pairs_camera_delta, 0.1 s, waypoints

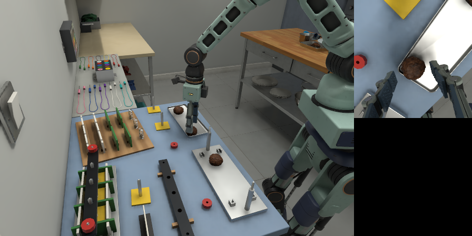R 60 21 966, -1 85 53, 30 -50 81, 66. Base. Camera 586, 1 -85 -53

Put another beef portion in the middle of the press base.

position x=-1 y=+7 z=+5
